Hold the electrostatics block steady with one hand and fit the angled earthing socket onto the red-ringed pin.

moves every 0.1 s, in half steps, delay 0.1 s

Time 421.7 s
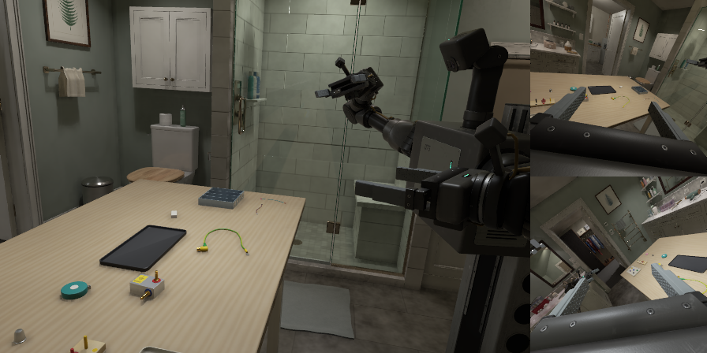C514 R551498518444507417425539554110e599520631 L544530380430507572571497570110e634574326

hold
R492508497 L495516504
R478520493 L487540510
R460536487 L469562521
R443548482 L448570538
R436556479 L431570551
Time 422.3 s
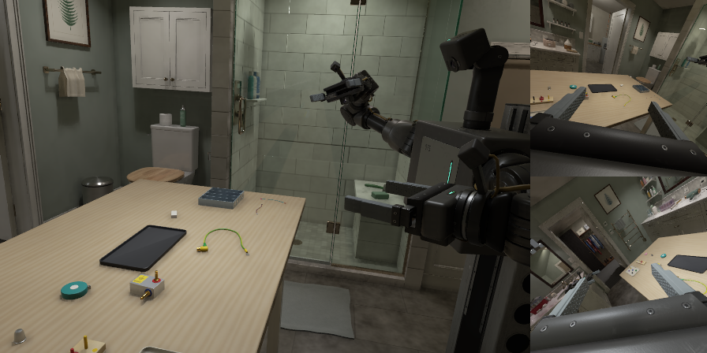C514 R545503516444507417425539554110e596521630 L540538383430507572572497570110e634577327

R435560480 L422562556
R437560477502498501500 L418552558
R437562477506496502500 L414546560
R438564476512492501500 L412544559500496500500
R440564477514490501500e460524477 L411544558501492498500e408510518
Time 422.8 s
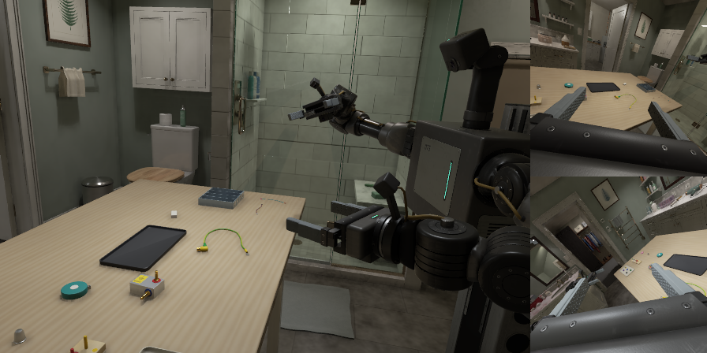C514 R530517510446509416424537553110e585530626 L521552397431507572572497570110e624575326

R440564477516486502500 L412540553499484494500e405536533
R443564476518486503500 L415536549500474490500
R443568476519486502500 L423532542500466487500
R444566478519486502500 L433530535499462484500
R444566478519486502500 L438526528498462486500
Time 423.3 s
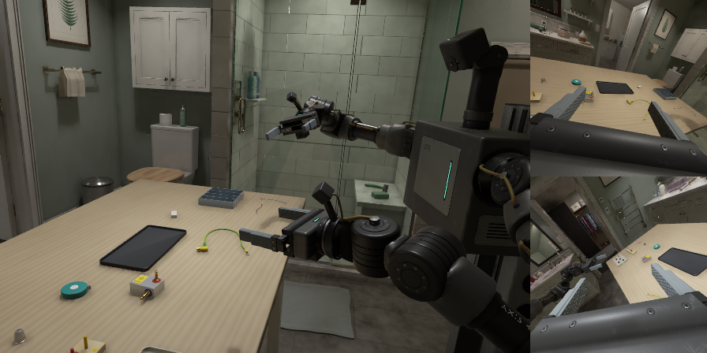C514 R515534504456521413417529549110e574536620 L500562409419512558557492582110e602582334

R444566478520486503500 L441526525498462486500
R444568475520486503500 L441526525499460484500
R444566475519486502460 L442526524499460484500
R445568476519486502500 L445526523499462484500
R447568477518486503500 L445528523499462484500
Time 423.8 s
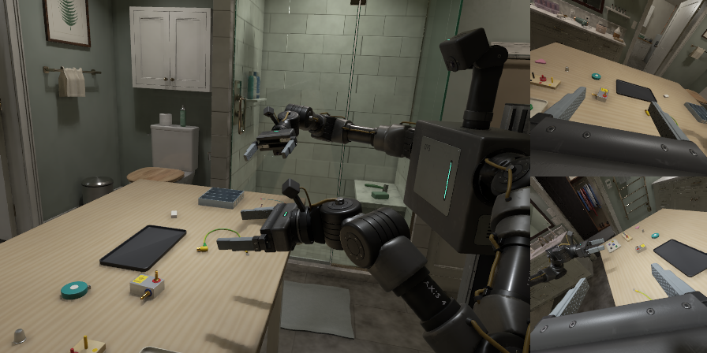C514 R501550498467534412411519541106e563539610 L486569416407524529527487596110e581588348

R447568477519488505500 L445528523499462484500
R447570477520488503500 L445528523498462486500
R448570476520486503500e458486440 L446530522498462486500
R451570475519486502500 L447532520498462486500e440500592
R452572474519486502500 L447534520499462484500e443488585
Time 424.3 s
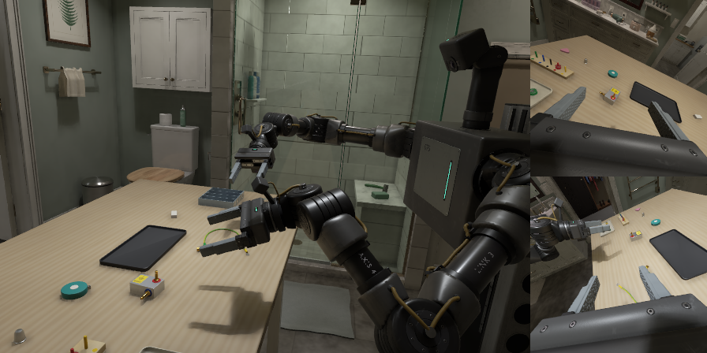C514 R488568492476548415406511532070e552539596 L472576421407536499494487599110e562588368

R454574475520486503500 L448534518499460484500e446474574
R457574475519486505500 L451538515499462484500e451468571
R458574473519488505500 L451540515499462484500e451464571
R462574474519488502500 L452542511499462484500
R467572475519488502500 L453546509499462484500
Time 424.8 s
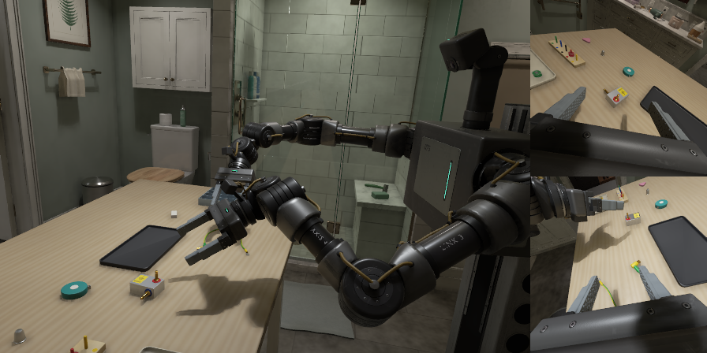C514 R477586486485560422403504522070e543538577 L459585426417547470461491592110e549582386

R474568478516488502500 L458550503499462484500
R481562478515490504500 L461552498499462484500
R488550483513492502500 L470550493500466487500
R494538485509494502500 L478546489500470490500
R497522490506496502500 L488532489500480493500
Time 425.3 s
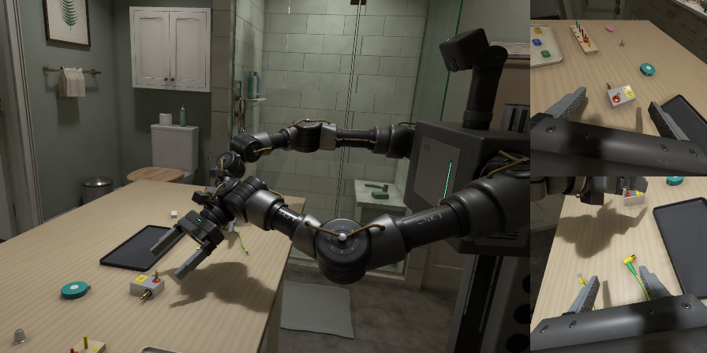C514 R471601481491569429401501513070e538540557 L450597425437556446434499575110e541572405

hold
R500502500
hold
L500502500
L498504499
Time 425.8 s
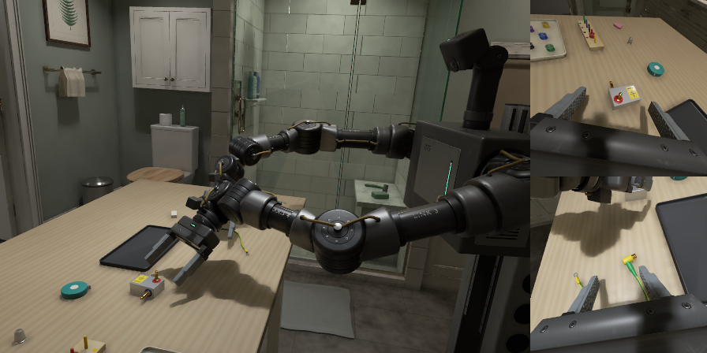C514 R471603480491571430401500512070e537541554 L449600424442557442429500571110e540570410

R500504493 L490510490
R499510484 L483514479
R498516476 L476522472
R497518475 L475526471
R499518479 L475524473
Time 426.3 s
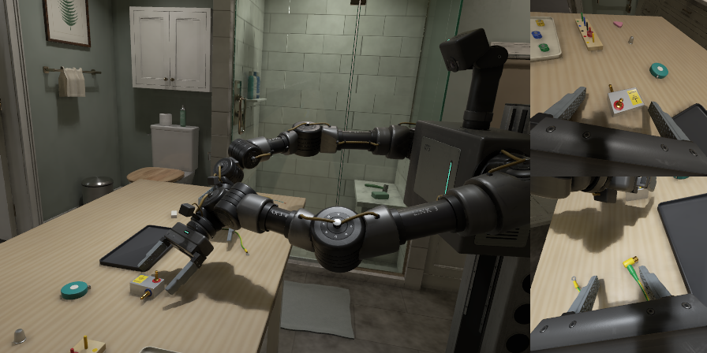C514 R471606476491571430401500512070e537543550 L445604419442557442429500571110e539568410

R499516482 L479518479
R498510489 L485512486
R500506493500500500493 L493508492500500500495
R502502497 L502504497502498501500
R506502499500500500483 L510500500500494500487
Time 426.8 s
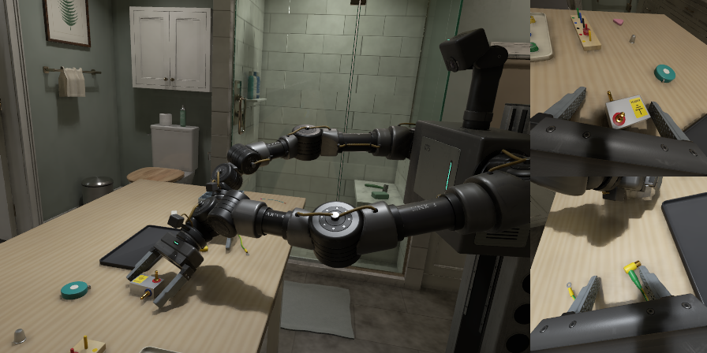C514 R470608473491571430401500512070e537544546 L441607416442558442429500571110e539567411

R507500500 L514498501500492500500
R507500500500500500473 L517498501500492500492
R508500499 L518500499500492500500
R508500499500500500464 L518500499500490500493
R507500498 L517502501500490500500
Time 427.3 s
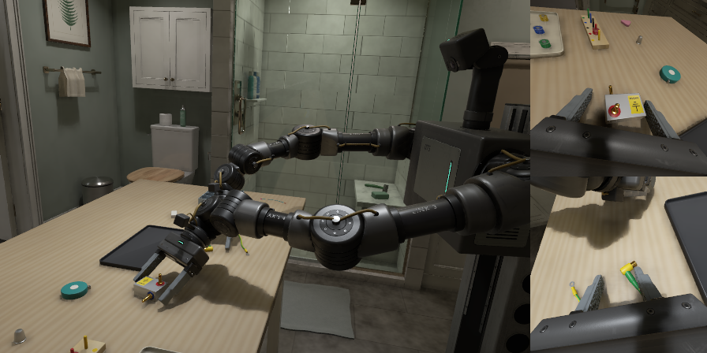C514 R472608473491571430401500512047e537544548 L445607416446558439425500566083e539568411

R508500499500500500486 L517500501500492500494
R507500500 L516500499500492500500
R508500499 L514498498500492500500
hold
hold
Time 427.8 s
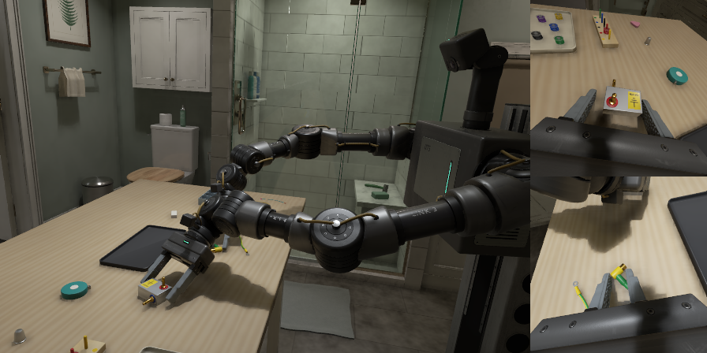C514 R474608473491571430401500512026e537544551 L449607416450558435420500560076e540570411

hold
R498500506500494500500
R497500510500488500500 L498500499500498500500
R497500510500482500500
R498502506500478500500 L500500497500498500500
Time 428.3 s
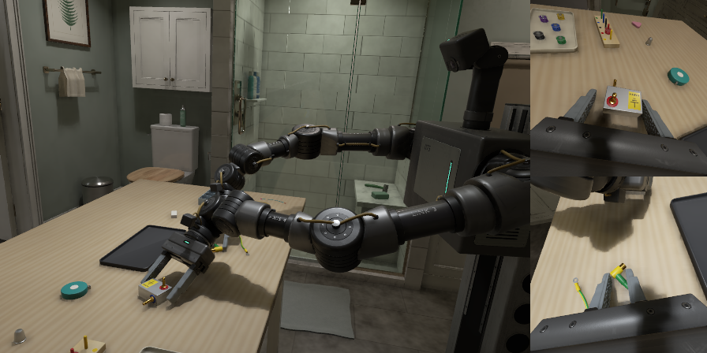C514 R474608474495571429400500507026e537544549 L449607416451558434420500560076e539570412

R498502503500480500500 L500500497500498500500
R497500500500486500500
R497500500502492501500
hold
L500498500
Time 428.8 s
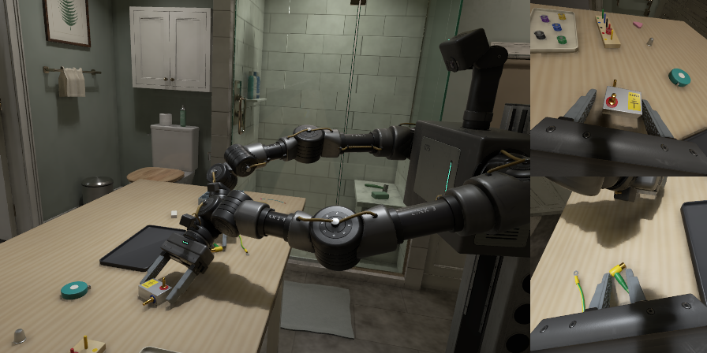C514 R473608475504571429400500494026e537544539 L449607416452558434419500559076e539569412

R500500500500500500487 L500498500500500500460
L500500500500500500460
L500500500500500500460
L500500500500500500460
L500500500500500500460
L500500500500500500490
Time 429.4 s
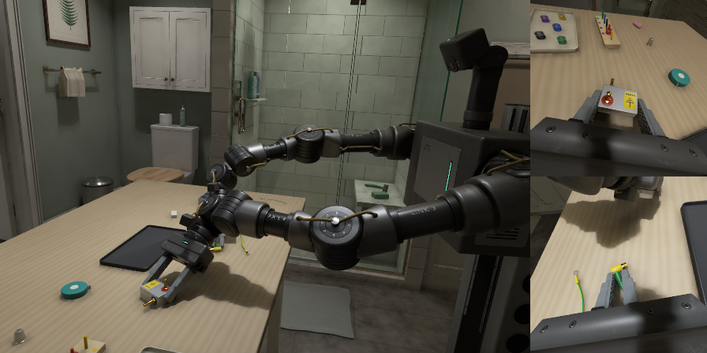C514 R473608475504571429400500494013e537545539 L448607416452558434419500559060e539569412

L500500500500500500490
R500500497 L500500500500500500490
R501500496
R500500493
R502502491500500500494
R502502491500500500494
R500502493500500500494
